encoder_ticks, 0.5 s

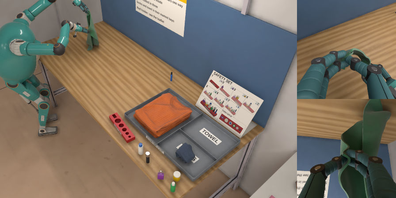R joints 103 55 -61 111 -128 68 142, 606 -11 252, 73 36 -58, -51 85 -10, 0, tips 0 -6 143, 12 8 145, -12 7 145. L joints 129 50 -65 78 -98 92 -39, 629 84 395, 57 -6 -82, -10 -100 1, 0, tips 0 5 143, 12 -8 146, -12 0 143. Torso joints 427. Base. Camera 535 -2306 1488, 19 71 -68, 96 -27 -1
3222,2670,1350,3316,593,2817,3668,0,0,-6,143,12,8,145,-12,7,145,3515,2621,1309,2934,928,3096,1603,0,0,5,143,12,-8,146,-12,0,143,427,0,0,2048

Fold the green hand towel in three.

3273,2711,1357,3324,683,2847,3537,0,0,9,135,12,-5,139,-12,-6,139,3531,2642,1312,2973,931,3106,1499,0,0,-11,134,12,8,139,-12,7,139,427,0,0,2048
